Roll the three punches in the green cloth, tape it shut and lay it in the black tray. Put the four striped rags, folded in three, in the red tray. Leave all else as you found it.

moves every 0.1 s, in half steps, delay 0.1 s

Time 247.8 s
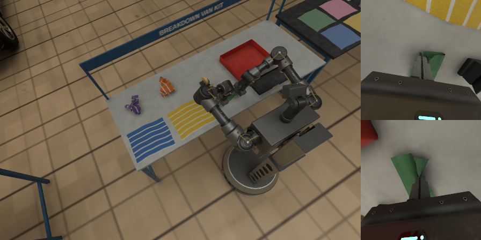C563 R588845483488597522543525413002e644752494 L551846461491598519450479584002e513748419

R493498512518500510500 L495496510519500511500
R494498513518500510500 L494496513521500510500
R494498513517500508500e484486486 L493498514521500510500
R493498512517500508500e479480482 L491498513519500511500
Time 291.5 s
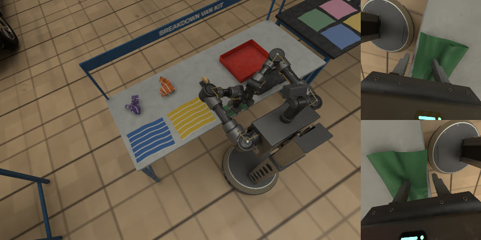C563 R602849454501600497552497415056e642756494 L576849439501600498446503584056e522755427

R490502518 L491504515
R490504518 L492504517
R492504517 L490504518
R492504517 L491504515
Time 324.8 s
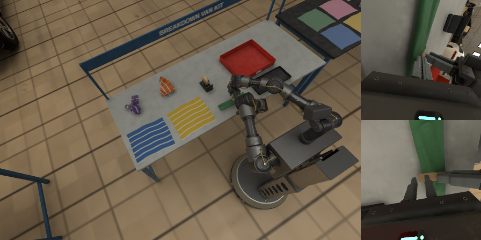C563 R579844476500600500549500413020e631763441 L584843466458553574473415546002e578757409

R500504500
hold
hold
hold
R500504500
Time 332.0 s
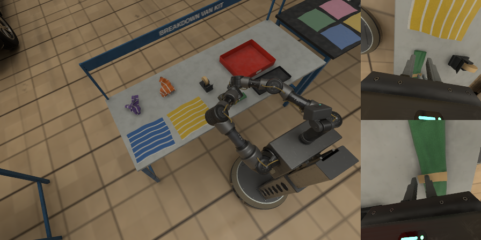C563 R579846475500600500549500413020e631765441 L550818439487597523452474584029e529731374

R511494484
R511496484501500502500
R507498486
R503504491
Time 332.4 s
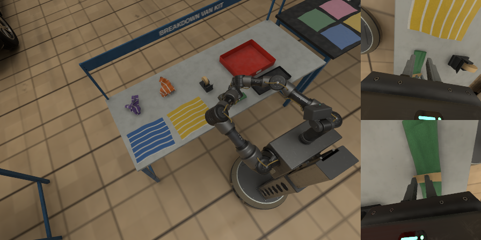C563 R580844473499600501549501413020e635761445 L550818439487597523452474584029e529731374

R501510494
R502512499
R501510502
hold
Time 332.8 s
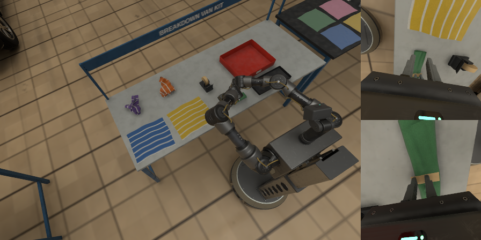C563 R581846472499600500549501413020e637761446 L550818439487597523452474584029e529731374

hold
hold
hold
R502508499
hold
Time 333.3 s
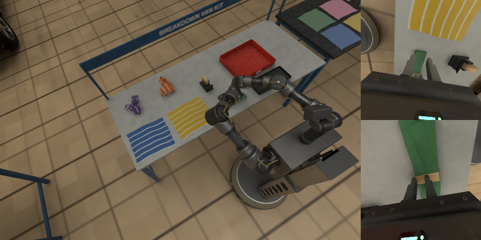C563 R581846472499600500549501413020e637762446 L550818439487597523452474584029e529731374

R500510500
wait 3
R500512500
hold
hold
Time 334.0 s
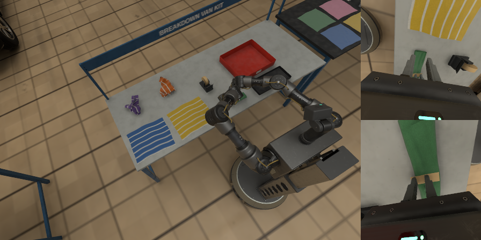C563 R581846472499600500549501413020e637762446 L550818439487597523452474584029e529731374

hold
hold
R500510500
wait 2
R500502500
R502502499
R502498499
R504492495499500498500
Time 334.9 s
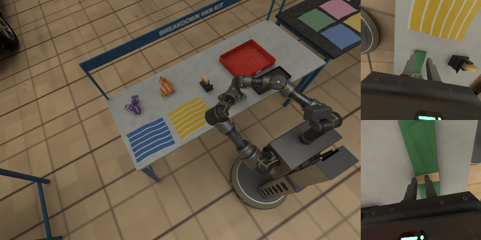C563 R581846472499600500549500413020e637762446 L550818439487597523452474584029e529731374

R508492490
R509494485
R507496486
R507498488
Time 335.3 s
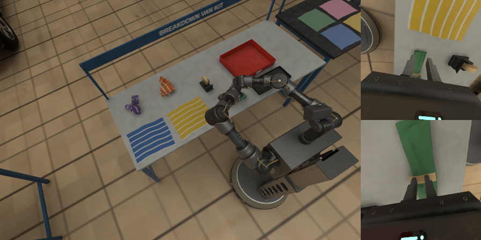C563 R582845470500600500549500413020e638760447 L550818439487597523452474584029e529731374

R505504492
R501508497
R499510498
R500510500
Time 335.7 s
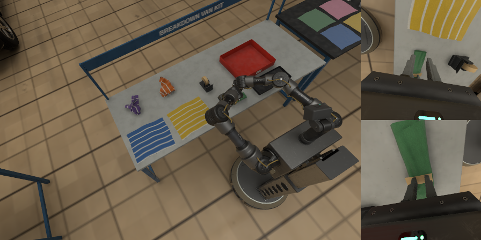C563 R583845468500600500549500413020e640760448 L550818439487597523452474584029e529731374

hold
hold
hold
hold
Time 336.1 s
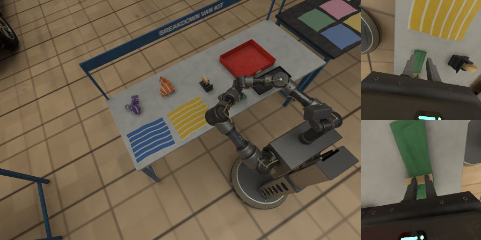C563 R583846468500600500549500413020e640760448 L550818439487597523452474584029e529731374

R502508499
hold
R500510500
hold
hold
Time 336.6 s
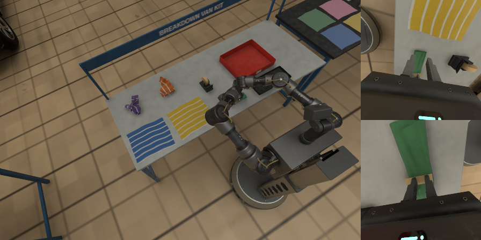C563 R583846468500600500549500413020e640760449 L550818439487597523452474584029e529731374

R500512500
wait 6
R500510500
hold
hold
R500502500
hold
R500498500
R500492500502498499500
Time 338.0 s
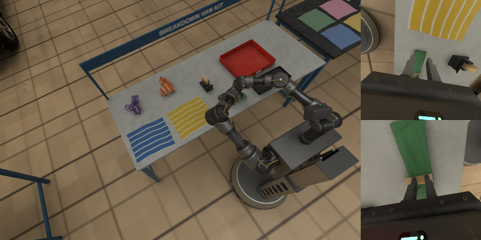C563 R583846468500600500549500413020e640760448 L550818439487597523452474584029e529731374

R500490500
R499490498
hold
hold
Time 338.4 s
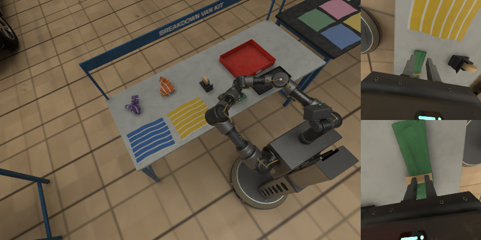C563 R583844468501600500550500413020e639759448 L550818439487597523452474584029e529731374

hold
R501500502500500500540
R500500500500500500540
R500500500500500500540
R502500499500500500540
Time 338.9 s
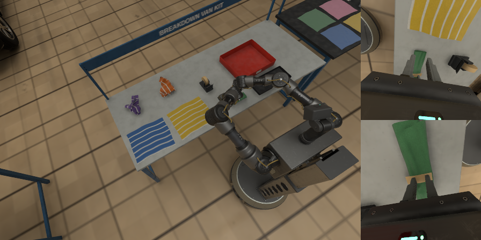C563 R583844468501600500550500413030e639759448 L550818439487597523452474584029e529731374

R502500499500500500531
R500500500
hold
hold
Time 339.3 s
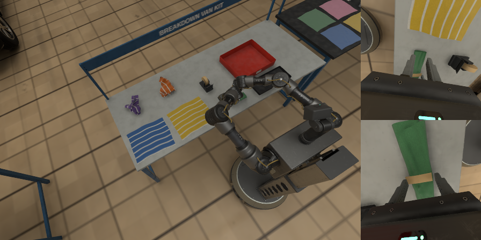C563 R583844468501600500550500413068e639759448 L550818439487597523452474584029e529731374

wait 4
R500502500
R500504500
R500508500500502500500
R501508502
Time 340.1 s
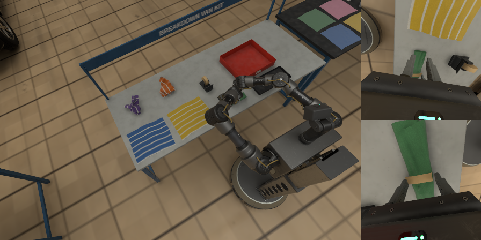C563 R583845468501600500550500413068e639759448 L550818439487597523452474584029e529731374

R500510500
R500510500499500503500
R500512500
R501510502
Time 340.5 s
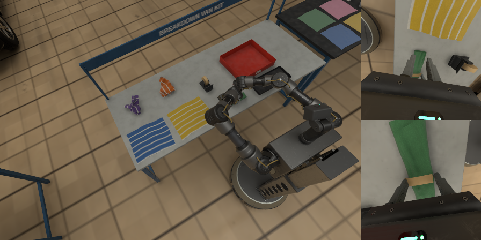C563 R583847468500600500549500413068e640761448 L550818439487597523452474584029e529731374

R502508499
R500506500
hold
hold
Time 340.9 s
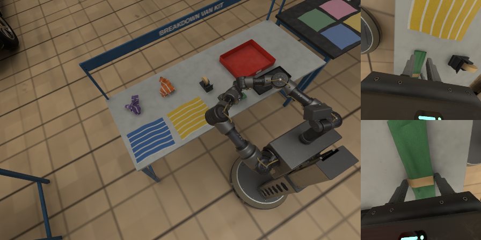C563 R583849468500600500549500413068e640762449 L550818439487597523452474584029e529731374

hold
R502498499500500500497
hold
R500500500
R500500500500500500497
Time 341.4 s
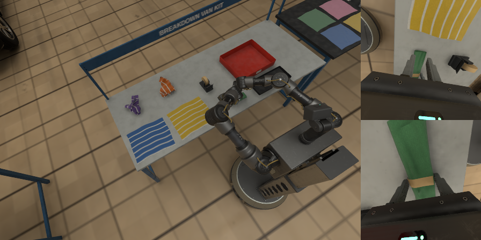C563 R583849468500600500549500413065e640762449 L550818439487597523452474584029e529731374

hold
R500500500500500500497
hold
R500500500500500500497
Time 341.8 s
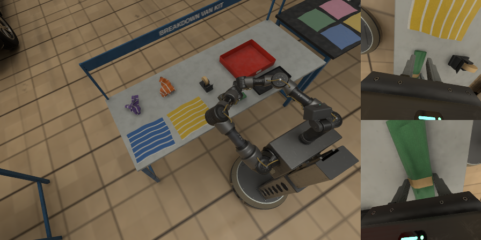C563 R583849468500600500549500413059e640762449 L550818439487597523452474584029e529731374

hold
R500500500500500500497
hold
R502500499500500500497
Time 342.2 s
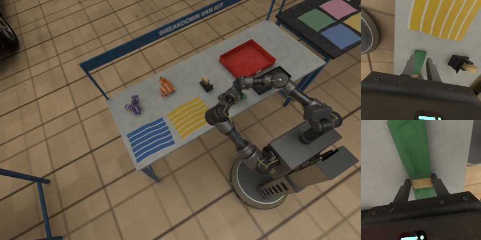C563 R583849468500600500549500413053e640762449 L550818439487597523452474584029e529731374

hold
R501500497500500500497
hold
R502498499500500500497
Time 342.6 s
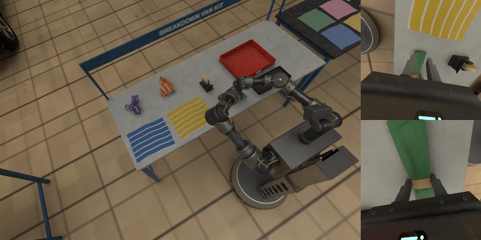C563 R583849468499600500549500413048e640762449 L550818439487597523452474584029e529731374

hold
hold
R500500500
hold
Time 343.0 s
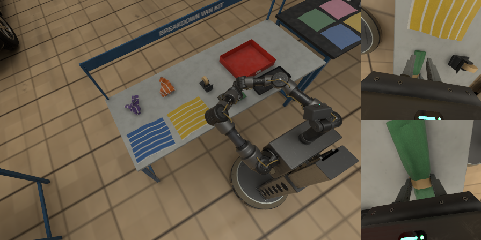C563 R583849468499600500549501413047e640762449 L550818439487597523452474584029e529731374

hold
hold
hold
hold
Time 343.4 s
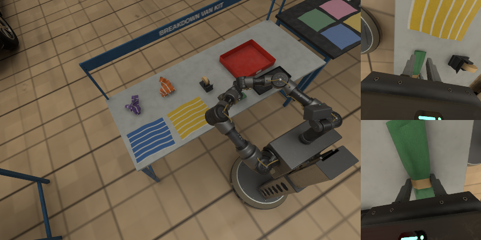C563 R583849468499600500549501413047e640762449 L550818439487597523452474584029e529731374

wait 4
R502500499500500500525
hold
hold
hold
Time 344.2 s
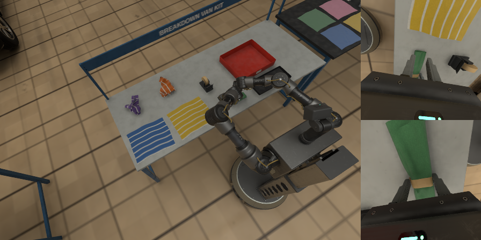C563 R583849468499600500549501413064e640762449 L550818439487597523452474584029e529731374

hold
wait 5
R496498498
R493498497
R491498494499500498500
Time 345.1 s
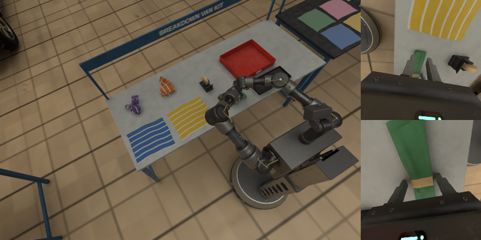C563 R583849468499600500549501413072e640762449 L550818439487597523452474584029e529731374

R490498492
R488498493
R490498495
R488500493
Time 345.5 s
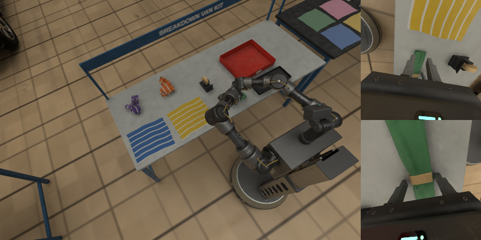C563 R581848467500600500549500413072e637762447 L550818439487597523452474584029e529731374

R490502495
R490502495
R490502495
R492504495
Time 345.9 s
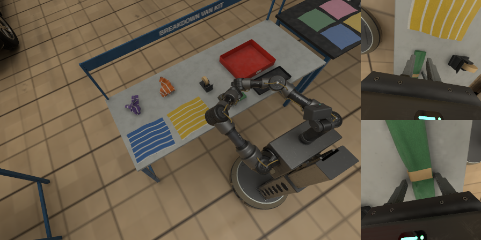C563 R578848466500600500549500413072e635763445 L550818439487597523452474584029e529731374

R496502498
hold
R499500498
hold
hold
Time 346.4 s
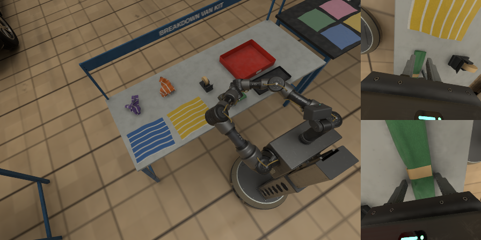C563 R577849465500600500549500413072e634764443 L550818439487597523452474584029e529731374

hold
R502502499
hold
R501502502
hold
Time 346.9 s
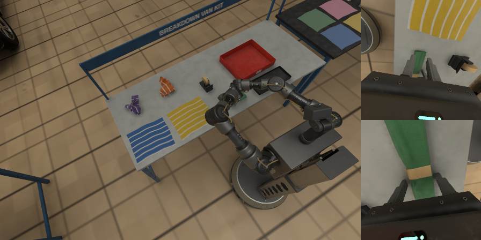C563 R577849465500600500549500413072e634764444 L550818439487597523452474584029e529731374

R500500500
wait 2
R500500500500500500460
R500500500500500500460
R502500499500500500460
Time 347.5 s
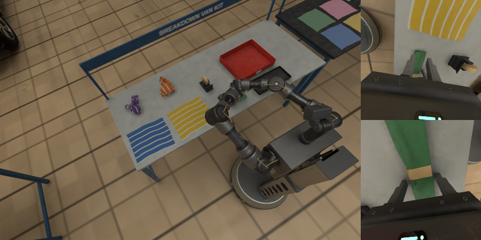C563 R577849465500600500549500413068e634764443 L550818439487597523452474584029e529731374

R502500499500500500460
R500500500500500500490
R500502500500500500490
R502502499500500500490
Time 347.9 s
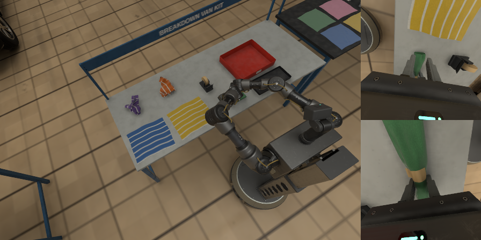C563 R577849465500600500549500413030e634764444 L550818439487597523452474584029e529731374

R501500502500500500490
R500500500500500500490
R500500500500500500490 L500498500
R500500500500500500490
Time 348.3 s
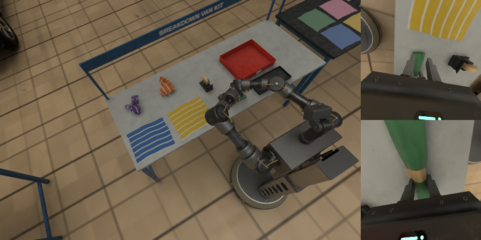C563 R577849465500600500549500413030e634764444 L550818439487597523452474584029e529731374

hold
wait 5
R499498503
R498498504
R496496505
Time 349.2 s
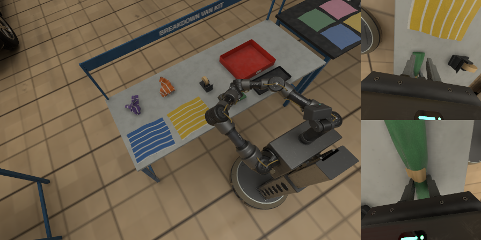C563 R577849465500600500549500413030e634764444 L550818439487597523452474584029e529731374

R496496505
R496494505
R497494507
R497494507
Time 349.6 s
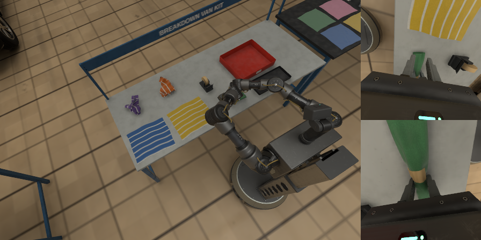C563 R576849466500600500549500413030e633765442 L550818439487597523452474584029e529731374

R497494507
R497494507
R497490507
R497492507
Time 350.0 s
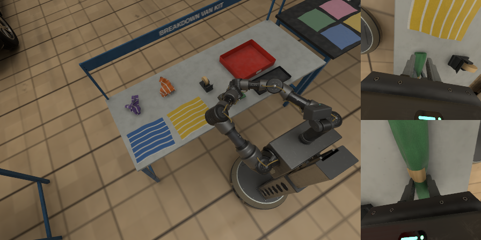C563 R576849468500600500549500413030e631765441 L550818439487597523452474584029e529731374

R495492508
R495494508
R495494508
hold
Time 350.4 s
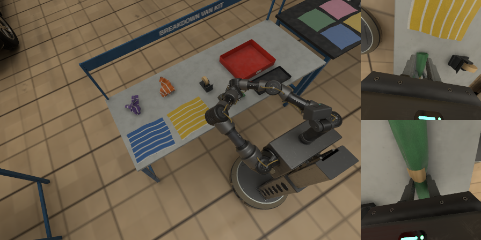C563 R575848470500600500549500413030e629766439 L550818439487597523452474584029e529731374

hold
R500496500
hold
hold
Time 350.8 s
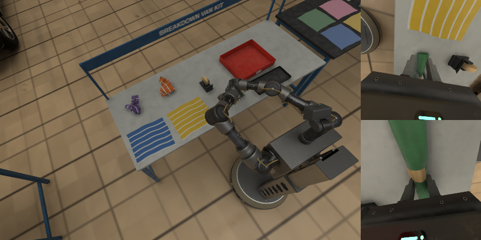C563 R574848470500600500549500413030e629767438 L550818439487597523452474584029e529731374

R501496502
R499494503
R499494506
R497492507
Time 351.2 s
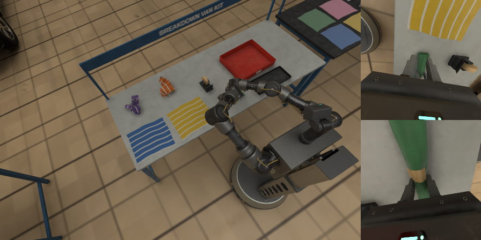C563 R574847471500600500549500413030e628767437 L550818439487597523452474584029e529731374

R496490505
R496490505
R497490507
R498490504e498494497
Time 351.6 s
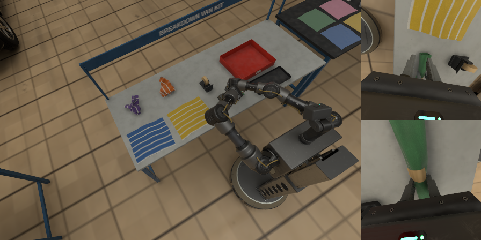C563 R573846472500600500549500413030e627768435 L550818439487597523452474584029e529731374

R499488503e503486501
R499488503e503488501
R499488503e499494498
R498488501e498496497
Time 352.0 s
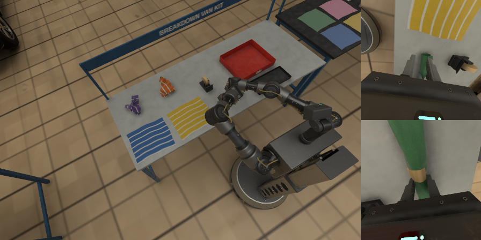C563 R573845473500600500549500413030e626766435 L550818439487597523452474584029e529731374

R499484503e498494497
R500486500e499494498
R500486500e500492500
R500488500e499494498
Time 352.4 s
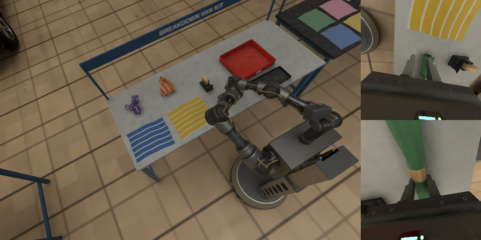C563 R573842473500600500549500413030e626766434 L550818439487597523452474584029e529731374

Re499496498
hold
hold
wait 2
R504492500
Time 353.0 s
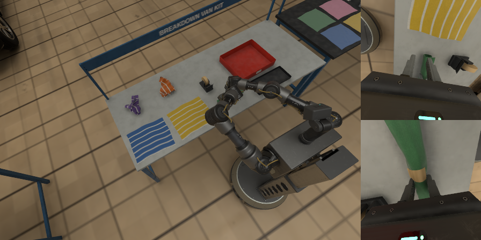C563 R573842474500600500549500413030e626765434 L550818439487597523452474584029e529731374

R507486500
R514480503
R519476504
R523474506
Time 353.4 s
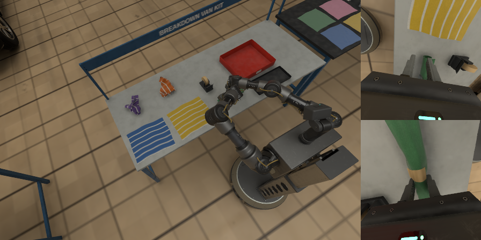C563 R574840474500600500549500413030e627763436 L550818439487597523452474584029e529731374

R525476505
R529480508
R531482508
R537486509
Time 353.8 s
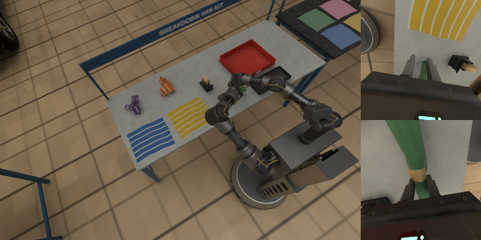C563 R579836475500600500549501413030e633757441 L550818439487597523452474584029e529731374

R541488512
R546488516
R551490517499502498500
R558490520
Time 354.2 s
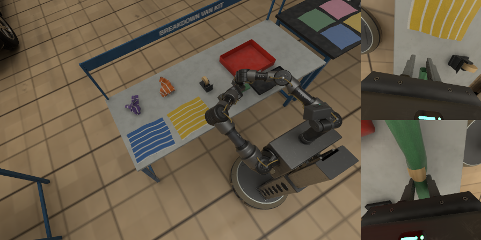C563 R587834478500600500549501413030e642752448 L550818439487597523452474584029e529731374

R562490522e566476536
R566490524e570476535
R568492525e568482532
R567492526e566488529
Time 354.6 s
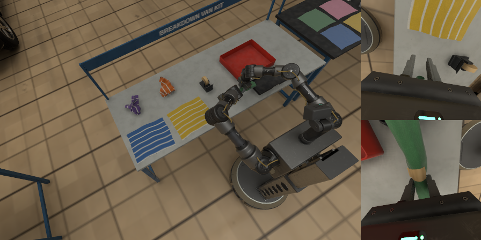C563 R600832483500600500548500413030e655748456 L550818439487597523452474584029e529730374

R567492526500502500500e564486525
R564492525e559488521
R563494524e555490519
R558494524e550492515
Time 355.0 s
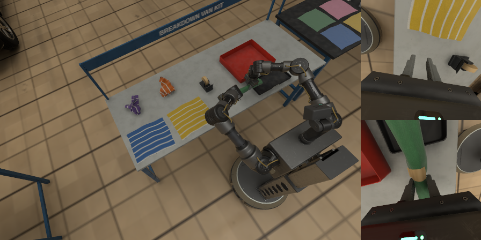C563 R614832489500600500548500412030e668746462 L550818439487597523452474584029e529731374

R556496524e546494513
R553496523e543496511
R550496522e540496510
R547496522e538494507
